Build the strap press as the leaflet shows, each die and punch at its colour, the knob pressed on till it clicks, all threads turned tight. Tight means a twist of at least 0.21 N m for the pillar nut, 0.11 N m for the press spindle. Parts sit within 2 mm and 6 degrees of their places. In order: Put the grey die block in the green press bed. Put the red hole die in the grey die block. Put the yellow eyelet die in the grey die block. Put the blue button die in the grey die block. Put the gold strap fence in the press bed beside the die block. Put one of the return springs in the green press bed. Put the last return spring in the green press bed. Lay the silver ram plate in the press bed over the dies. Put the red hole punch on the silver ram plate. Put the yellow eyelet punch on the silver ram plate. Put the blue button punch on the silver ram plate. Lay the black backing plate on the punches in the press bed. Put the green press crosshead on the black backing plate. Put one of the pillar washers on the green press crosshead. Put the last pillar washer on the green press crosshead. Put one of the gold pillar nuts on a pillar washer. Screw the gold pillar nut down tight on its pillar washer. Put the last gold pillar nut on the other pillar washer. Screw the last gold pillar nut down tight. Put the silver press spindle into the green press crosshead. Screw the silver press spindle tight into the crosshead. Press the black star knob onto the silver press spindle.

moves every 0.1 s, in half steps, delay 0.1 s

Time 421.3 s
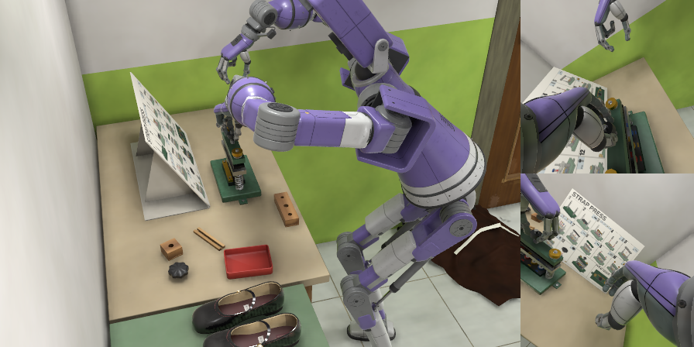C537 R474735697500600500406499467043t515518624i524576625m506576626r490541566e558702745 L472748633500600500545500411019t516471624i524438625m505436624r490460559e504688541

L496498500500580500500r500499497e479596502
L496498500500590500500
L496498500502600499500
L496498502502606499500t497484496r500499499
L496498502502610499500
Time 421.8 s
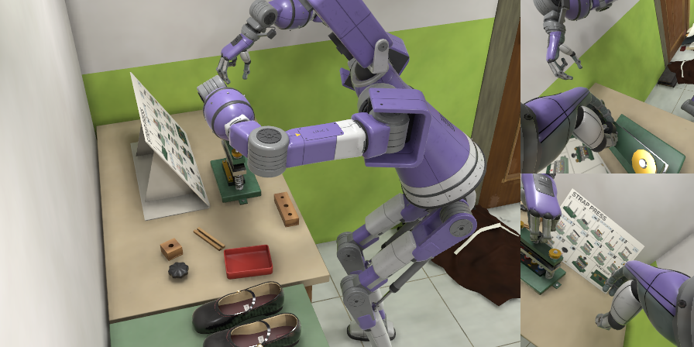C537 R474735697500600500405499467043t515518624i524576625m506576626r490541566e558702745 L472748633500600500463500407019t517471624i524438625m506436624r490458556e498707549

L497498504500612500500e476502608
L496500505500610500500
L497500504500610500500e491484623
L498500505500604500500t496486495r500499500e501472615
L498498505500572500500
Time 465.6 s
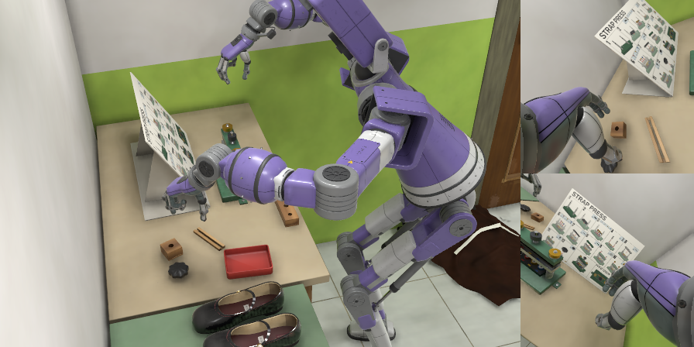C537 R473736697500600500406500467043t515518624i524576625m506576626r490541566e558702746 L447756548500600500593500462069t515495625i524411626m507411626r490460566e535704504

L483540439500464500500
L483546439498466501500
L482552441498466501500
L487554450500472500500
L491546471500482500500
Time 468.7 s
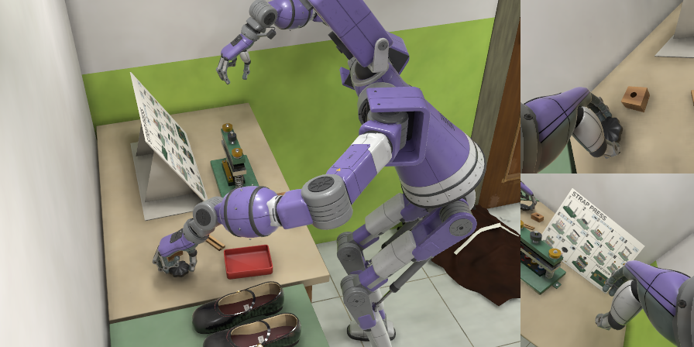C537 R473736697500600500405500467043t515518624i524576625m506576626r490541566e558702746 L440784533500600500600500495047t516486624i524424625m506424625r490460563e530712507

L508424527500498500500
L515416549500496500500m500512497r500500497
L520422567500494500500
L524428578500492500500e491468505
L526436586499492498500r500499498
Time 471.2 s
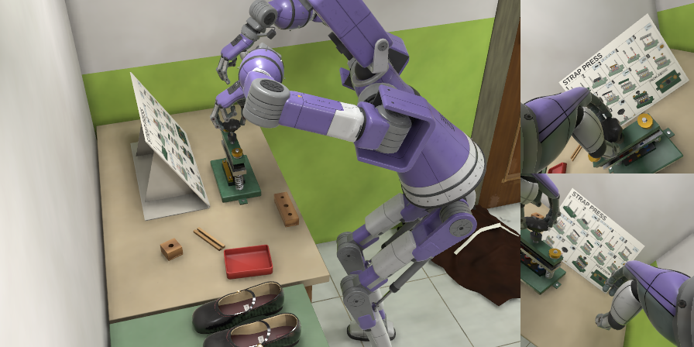C537 R473736697500600500406500467043t515518624i524576625m506576626r490541566e558702745 L472739633499600500597501524047t514486624i524425625m506424625r490457556e499683564

hold
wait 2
L499502498
L499504498499498498500
L500508500
L500508500
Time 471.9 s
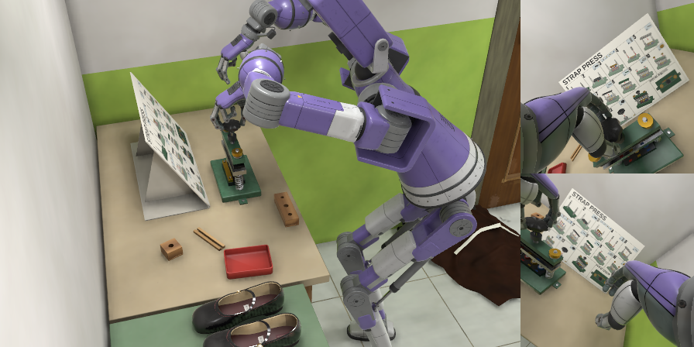C537 R473736697500600500406500467043t515518624i524576625m506576626r490541566e558702746 L472740633500600500597500525047t514487624i524425625m506424625r490457556e499684564

L500508500
L500508500
hold
hold
hold
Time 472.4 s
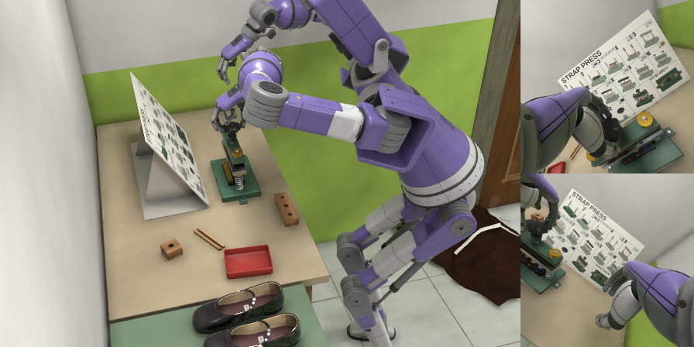C537 R473736697500600500406500467043t515518624i524576625m506576626r490541566e558702746 L471741633500600500597500525047t514486624i524425625m506424625r490457556e499685564

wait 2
L500508500t503468492i498515497m500517494
L500514500t504462490i498518496m500520493
L501514502t504461489i498519496m500521493
L501512502
L502514499
L500520500
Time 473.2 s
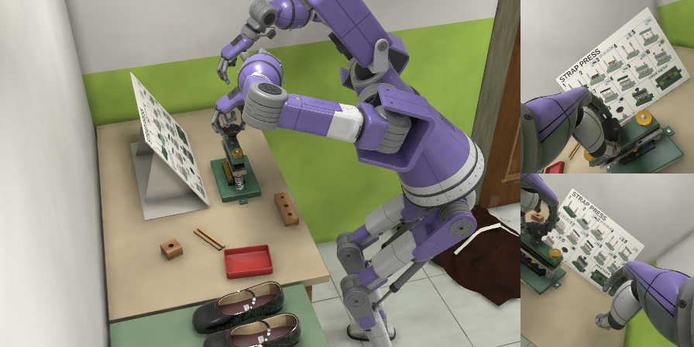C537 R474736697500600500406500467043t515518624i524576625m506576626r490541566e558702745 L471743633500600500597500525046t514486624i524425625m506425625r490457556e498686564

L500524500
L500528500
hold
hold
L503516501
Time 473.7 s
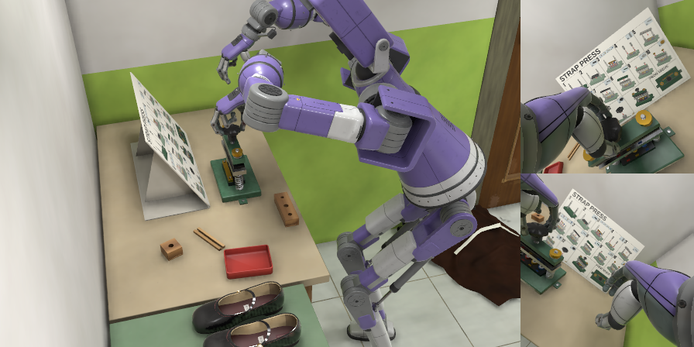C537 R474735697500600500406499467043t515518624i524576625m506576626r490541566e558702746 L471744633499600500597501525046t514486624i524426625m506425625r490457556e498686564

L503508501
L501500502
L501492502
L503492501
L501492502
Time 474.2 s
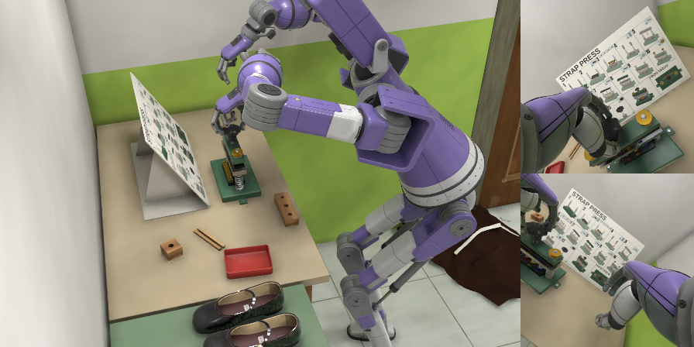C537 R473736697500600500405500467043t515518624i524576625m506576626r490541566e558702746 L471743633500600499597500525046t515486624i524425626m507424625r490457556e498686564

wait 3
Lt501480496i499510498m500511497
Lt500499500i500500501m500501500
Lt500501500i500499500m500499500
Lt500501500i500499500m500499500
Lt500501499i500498499m500499499
Lt500502500i500498500m500498500
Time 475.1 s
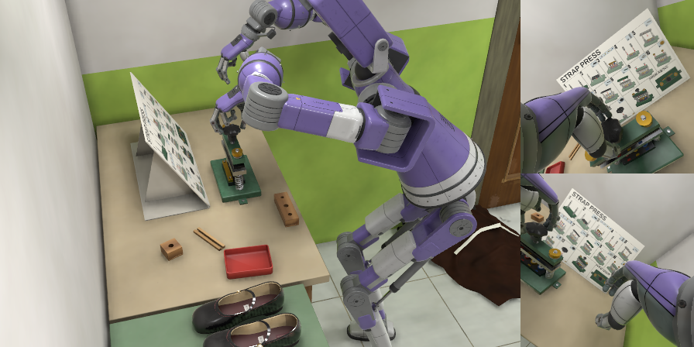C537 R473736697500600500406500467043t515518624i524576625m506576626r490541566e558702746 L471742633500600500597500525051t514488624i524423626m507421626r490457556e498686564

Lt501506500i500492500m500492500r500502504
Lt501507500i500490499m500489499r500501505
Lt501505500i500492499m500493499r500501505
Lt500501500r500501506
hold
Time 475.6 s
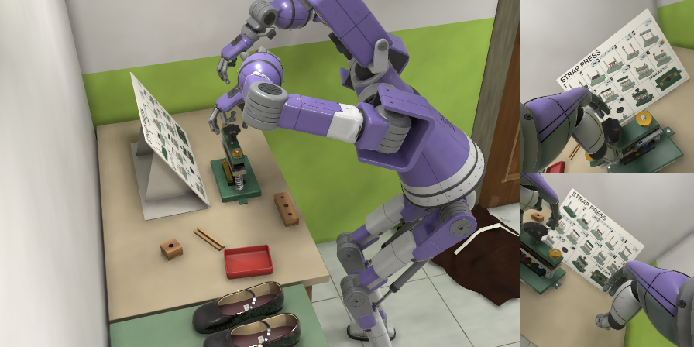C537 R473736697500600500406500467043t515518624i524576625m506576626r490541566e558702746 L472742633500600500597500525068t515495624i524412625m507412625r490459562e498686564

Lr500501504
hold
hold
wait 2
L503488496e504488495
L505464493e509476488
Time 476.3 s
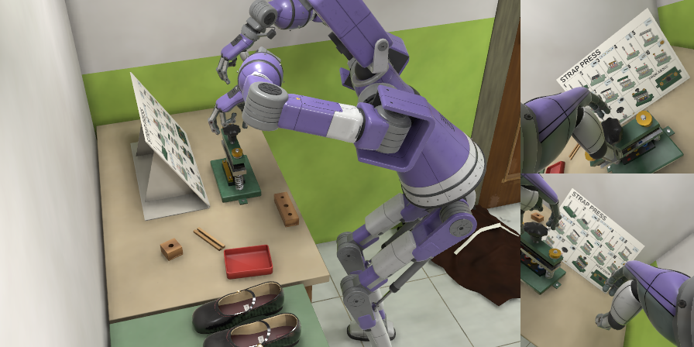C537 R473736697500600500405500467043t515518624i524576625m506576626r490541566e558702746 L472742633500600500597500525067t515494624i524412625m507412625r490460566e498685564

L511446478e515468474
L521440459e520468453
L531442440e526470438
L537454430e528478430
L540466426e531486427
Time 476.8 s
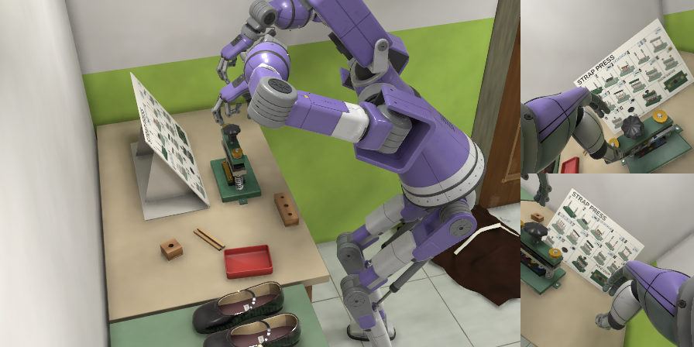C537 R473736697500600500406500467043t515518624i524576625m506576626r490541566e558702746 L478727621500600500597500525067t515494624i524412625m507412625r490460566e504677551

L541476424e534492425
L536488433e532498433
L527502449
L515506469
L507504487
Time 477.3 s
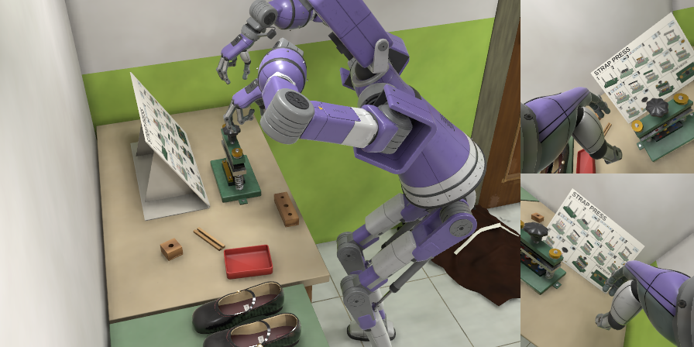C537 R474736697500600500406500467043t515518624i524576625m506576626r490541566e558702746 L486725606500600500597500525067t515494624i524412625m507412625r490460566e511677536

hold
hold
hold
hold
hold
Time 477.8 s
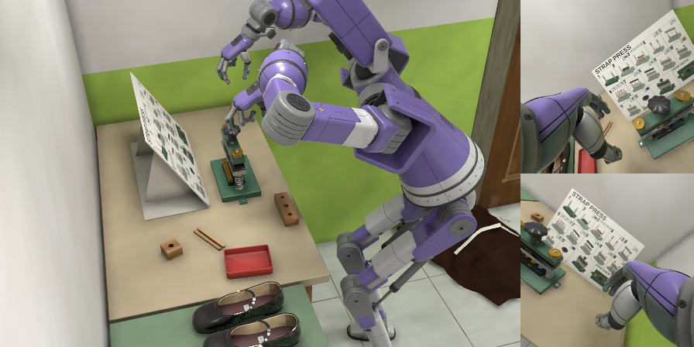C537 R473736697500600500405500467043t515518624i524576625m506576626r490541566e558702746 L486725606500600500597500525067t515494624i524412625m507412625r490460566e511677536

hold
hold
hold
hold
hold
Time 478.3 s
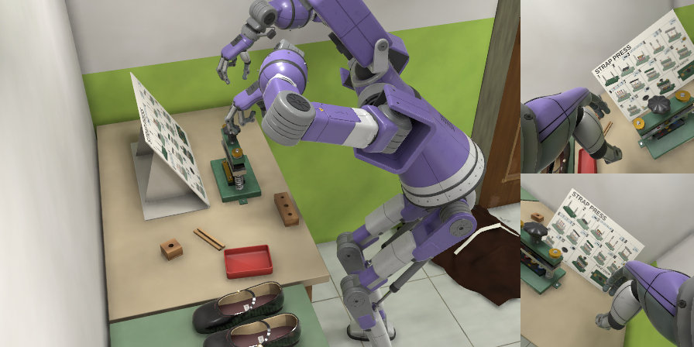C537 R473736697500600500406500467043t515518624i524576625m506576626r490541566e558702746 L486725606500600500597500525067t515494624i524412625m507412625r490460566e511677536

done
